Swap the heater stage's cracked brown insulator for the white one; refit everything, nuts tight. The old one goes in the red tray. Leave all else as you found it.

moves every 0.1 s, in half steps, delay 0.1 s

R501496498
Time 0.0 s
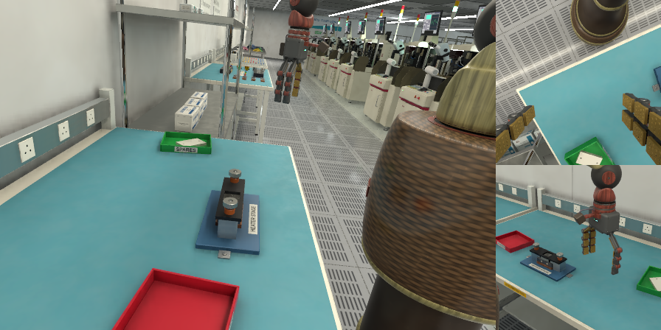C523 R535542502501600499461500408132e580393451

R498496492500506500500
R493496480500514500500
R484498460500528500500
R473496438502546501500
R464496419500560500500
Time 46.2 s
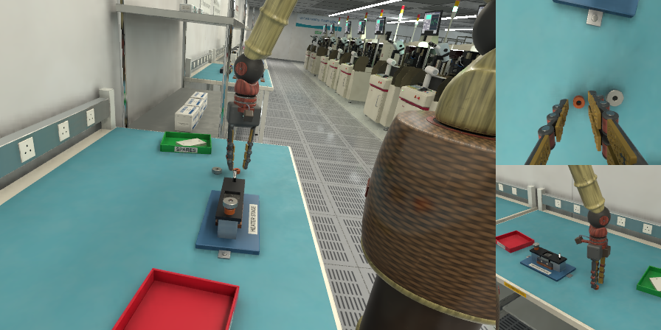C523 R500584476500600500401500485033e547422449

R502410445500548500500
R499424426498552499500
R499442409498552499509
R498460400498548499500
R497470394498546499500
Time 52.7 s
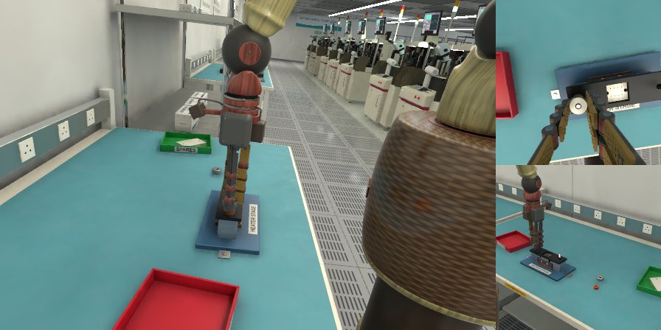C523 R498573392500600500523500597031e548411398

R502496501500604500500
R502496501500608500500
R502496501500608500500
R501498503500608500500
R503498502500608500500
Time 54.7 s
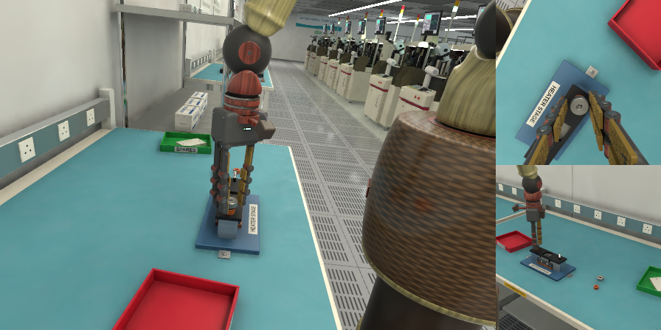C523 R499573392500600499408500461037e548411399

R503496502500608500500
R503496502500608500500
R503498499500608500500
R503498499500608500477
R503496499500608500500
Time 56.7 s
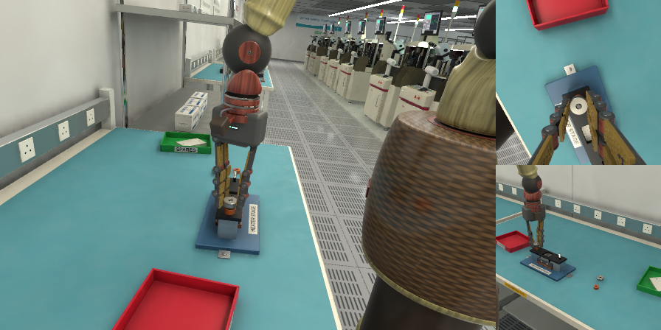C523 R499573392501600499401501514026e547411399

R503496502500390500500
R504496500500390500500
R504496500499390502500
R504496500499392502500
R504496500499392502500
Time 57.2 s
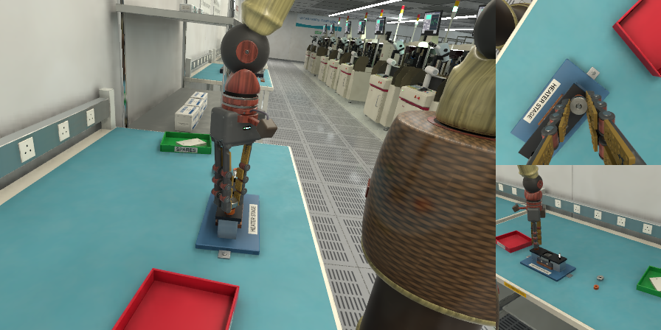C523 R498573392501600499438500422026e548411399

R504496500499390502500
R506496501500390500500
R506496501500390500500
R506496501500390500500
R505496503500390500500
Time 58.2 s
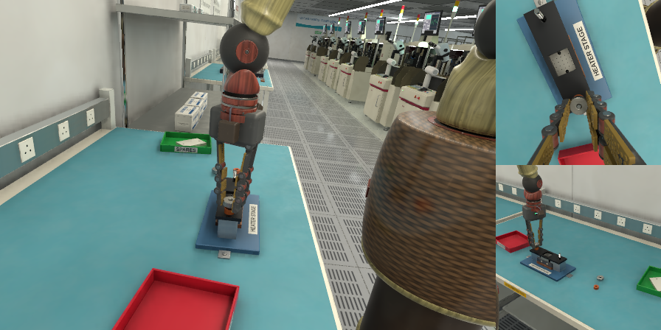C523 R498573392501600500599499484026e548411398

R505496503502390501500
R505496503500392500500
R505496503500392500500
R505496503502390501500
R503496502501390503500
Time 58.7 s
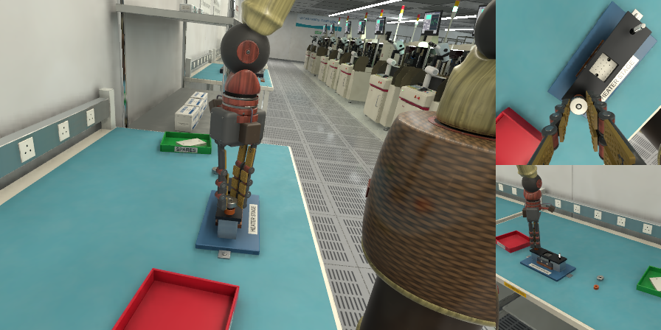C523 R498573391501600500564499576026e548411398

R503496502499400502511
R503496502500444500500
R502496504500498500500
R502496504500552500500
R502496504500590500500
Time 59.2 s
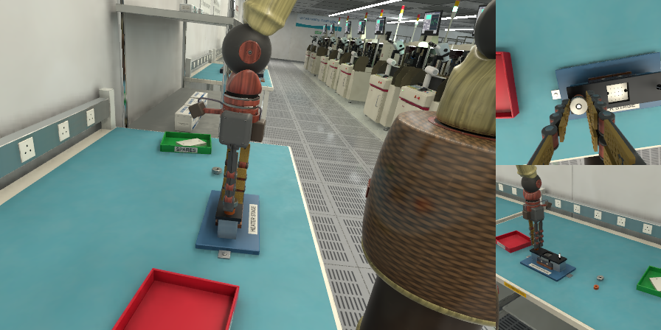C523 R499573392501600500522500597028e548411398

R499496502500606500500
R500496500500608500500
R500496500500608500500
R502496501500608500500
R502496501500608500500
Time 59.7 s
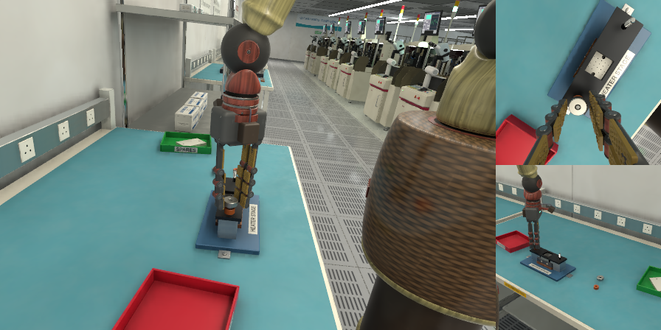C523 R498573392501600500594499534037e548411398

R503496502500608500500
R503496502500608500500
R503496502500608500500
R502496501500608500500
R502496501500608500500
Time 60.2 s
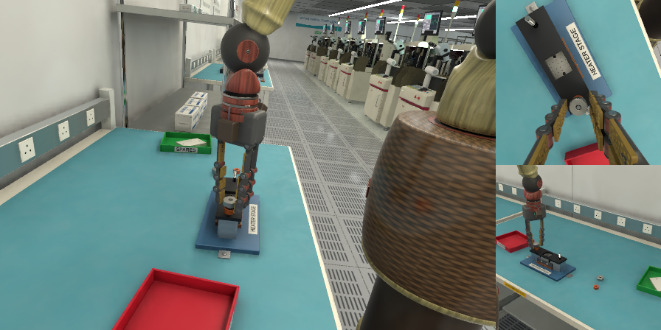C523 R498573392501600500578499437037e548411398

R503496502500608500500
R503498502500608500500
R503498502500608500500
R504496500498608499500
R504496500498608499500
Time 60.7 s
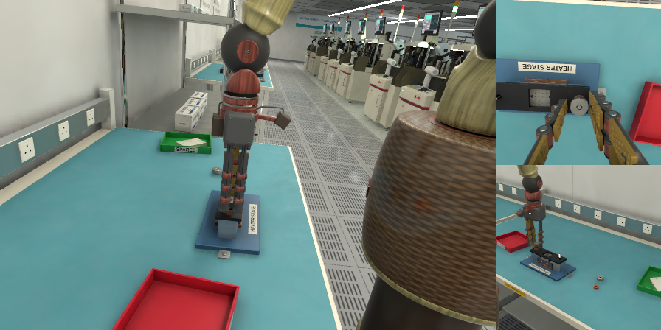C523 R499573392501600499487500401037e548411399

R502496501500608500500
R502496501500608500500
R504496500500608500500
R504498500500608500500
R504498500500606500500
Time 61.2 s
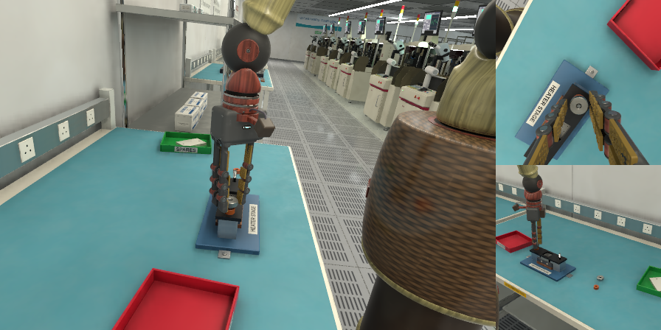C523 R499573392501600499408500460037e548410399

R504496500500606500500
R503496499500608500500
R503496499500608500500
R502498501500608500477
R502498501500608500500
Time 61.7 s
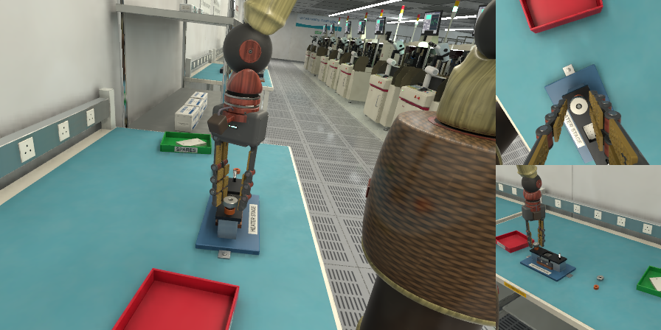C523 R499573392500600500418500557037e547410398

R502496501500600500500
R503496499500562500500
R503496499500522500500
hold
hold
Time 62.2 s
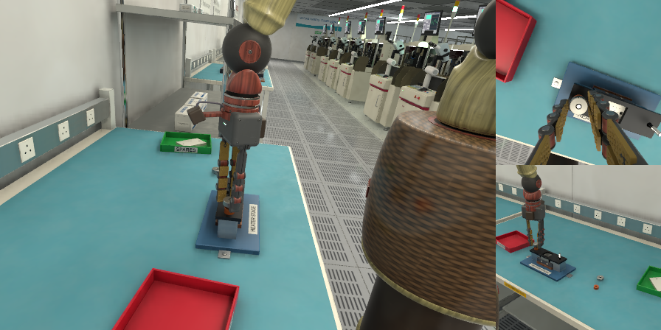C523 R498573392500600500464500593028e547410398

hold
hold
R503496502499454502500
R503496502499408502500
R503496502500392500500
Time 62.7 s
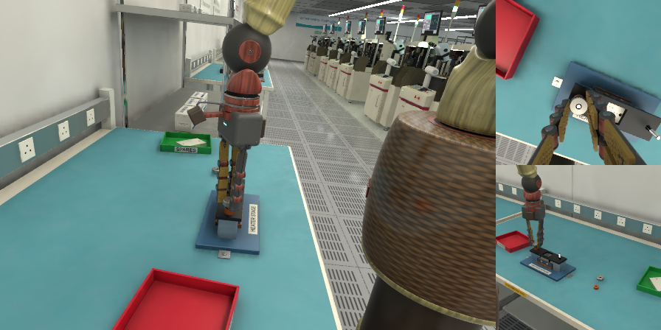C523 R498573392500600500443500582026e548410398

R503496502500390500500
R503496502500390500500
R503496502500390500500
R503496502500390500500
R503496502500390500500
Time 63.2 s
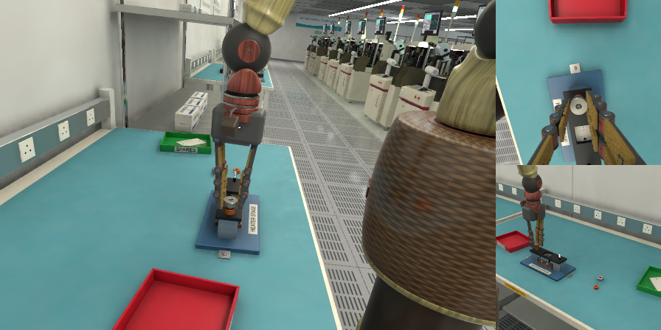C523 R498573392501600499400501502026e547410398

R503496502500392500500
R503496502500392500500
R503496502500390500500
R503496502500390500500
R503496502499390502500
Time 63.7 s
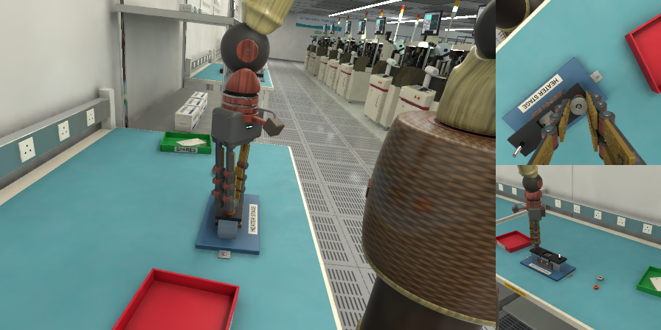C523 R498572392502600500456500410026e547411398

R503496502499390502500
R503496502500390500500
R503496502500390500500
R503496502500390500500
R503496502502390501500
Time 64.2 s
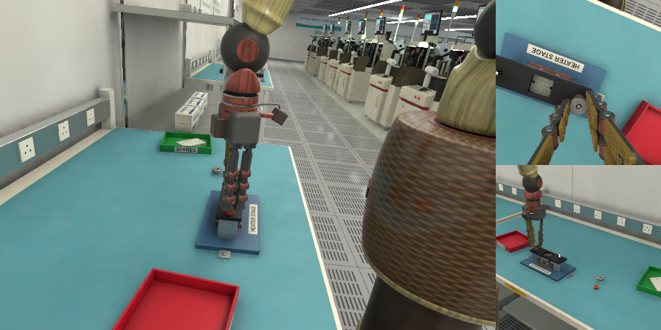C523 R498572392501600500555499417026e548411398

R503496502502390501500
R503496502500392500500
R503496502500392500500
R503496502502390501500
R503496502502390501500
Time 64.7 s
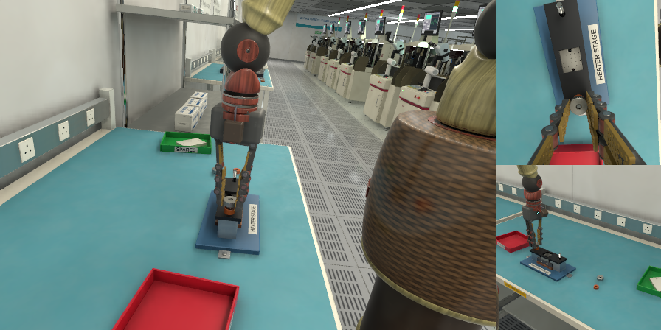C523 R498572392501600500600499505026e548410398

R503496502502390501500
R503496502502390501500
R503496502502390501500
R503496502500390500500
R503496502500400500511
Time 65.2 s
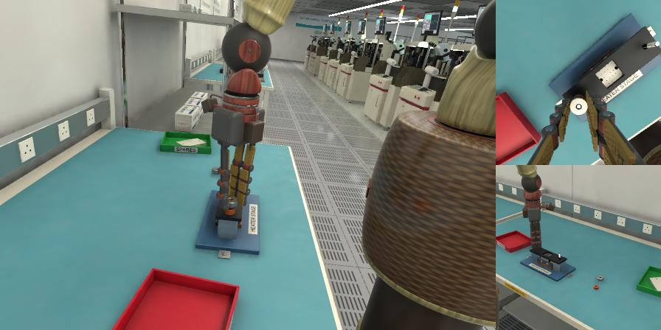C523 R498572392500600500546500589026e548410398

R503496502502446501500
R503496502502498501500
R503496502500552500500
R503496502500590500500
R502496501500606500500
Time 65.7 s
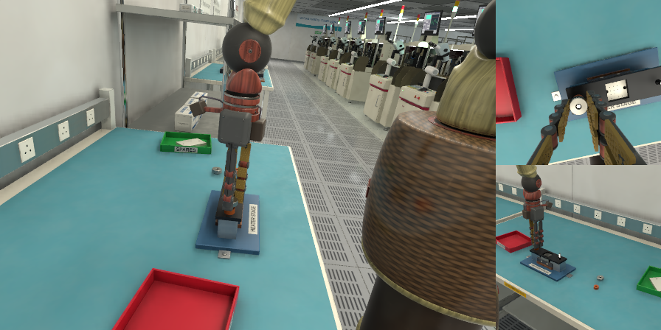C523 R498572392501600500538500592033e548410398

R502496501500608500500
R502496501500608500500
R502498501500608500500
R502498501500608500500
R503496502500608500500
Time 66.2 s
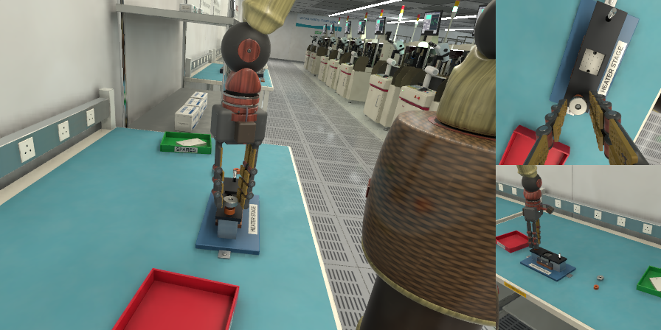C523 R498572392501600500599499515037e547411398

R502496504500608500500
R503496502500608500500
R502498501500608500500
R502498501500608500500
R503496502500608500500
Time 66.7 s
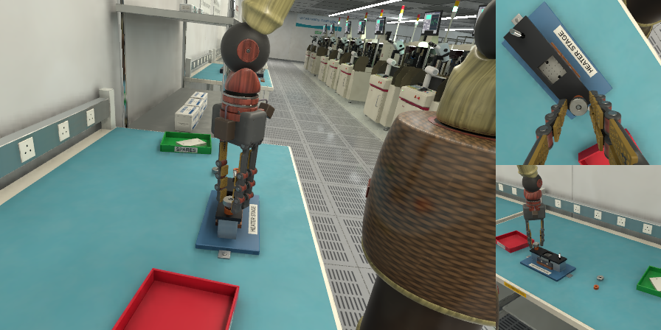C523 R498573392501600500564499423037e547411398

R503496502500608500500
R503496502500608500500
R504496500500608500500
R504496500500608500500
R503498499500608500500
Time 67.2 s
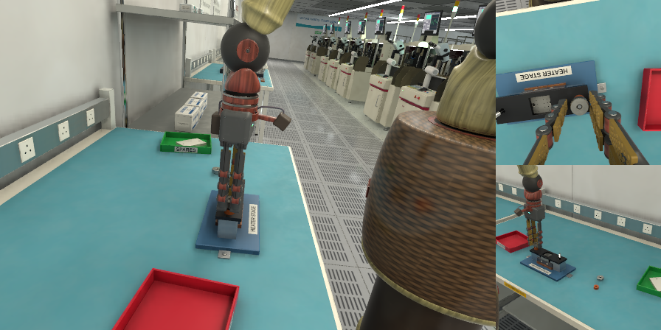C523 R499572392502600500468500405037e548410398

R502498501500608500500
R503496502499608502500
R504496500499608502500
R504496500500608500500
R503498499500608500500
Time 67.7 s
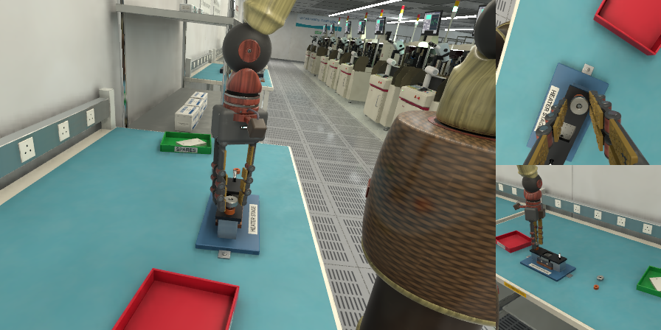C523 R499572392500600499402500479037e548410398

R503498499500608500500
R503498499500608500500
R502496501500606500477
R502496501500606500500
R502496501499600502500
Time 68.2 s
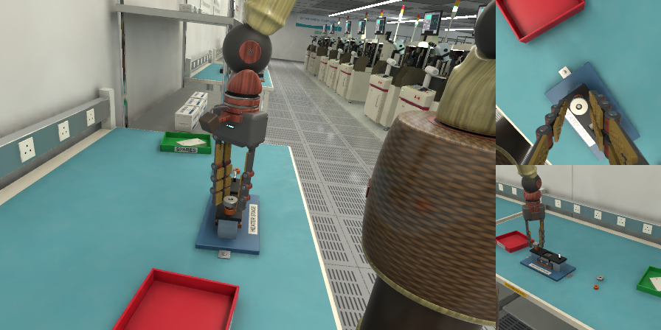C523 R499573392500600500431500572037e547410398

R503496499499564502500
hold
hold
R503498502500500500500
hold
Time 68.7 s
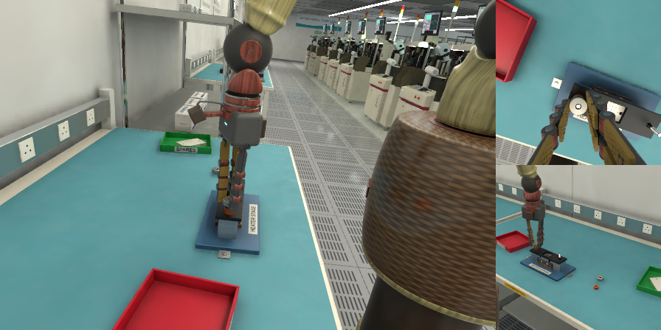C523 R498573392500600500463500593027e548410398

hold
R504496500500454500500
R504496500500408500500
R504496500500390500500
R504496500500390500500
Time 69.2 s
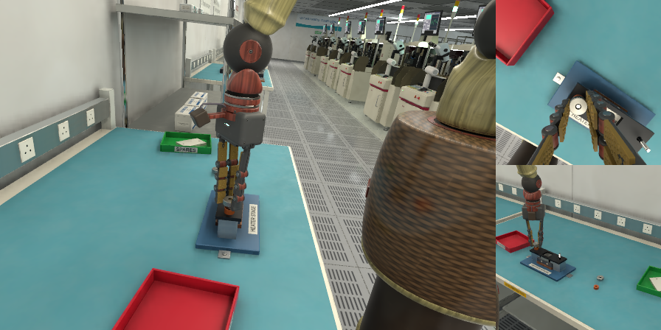C523 R498573392500600500427500568026e548410398

R504496500500390500500
R503496502500388500500
R505496503500388500500
R505496503502390501500
R505496503502392501500
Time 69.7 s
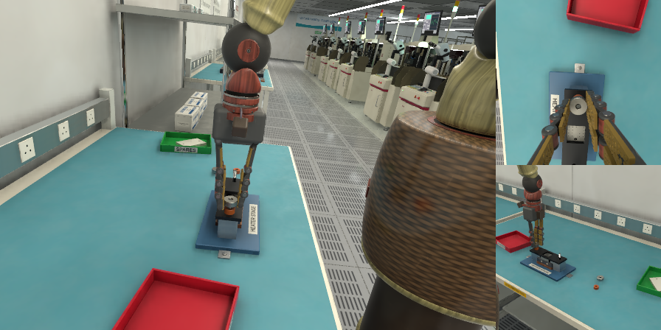C523 R498572392501600499404500471026e548410398

R505496503500390500500
R505496503500390500500
R505496503500390500500
R505496503500390500500
R505496503500390500500
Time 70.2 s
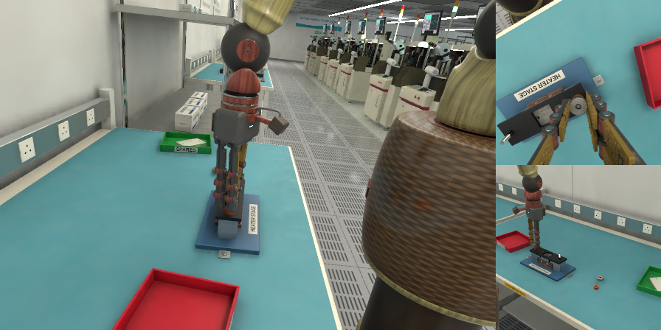C523 R498572392501600499476500403026e548410398

R505496503500390500500
R504496505502390501500
R502496504502390501500
R502496504500390500500
R502496504502390501500
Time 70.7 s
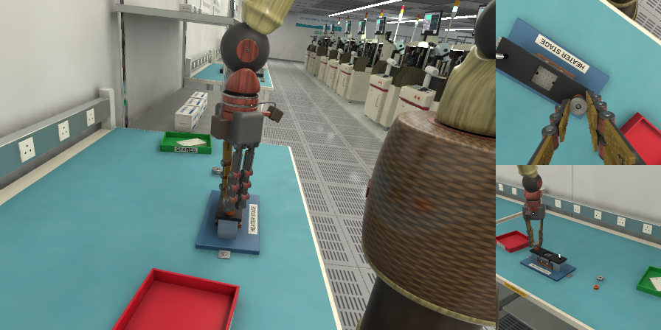C523 R498572392501600500571499430026e548411398

R502496504502390501500
R502496504500392500500
R502496504502392501500
R503496502501390503500
R503496502500390500500
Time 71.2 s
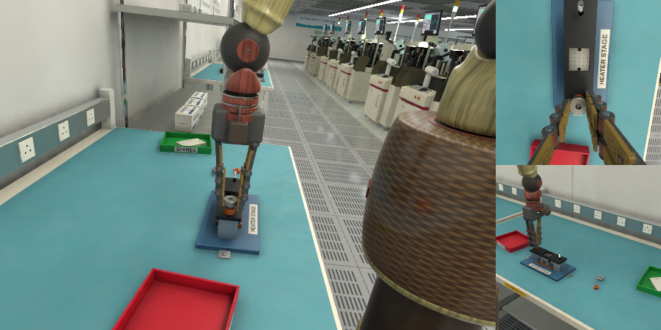C523 R498572392501600500597499525026e548410398

R503496502500390500500
R503496502499390502500
R503496502499390502500
R503496502499400502511
R502496501499444502500
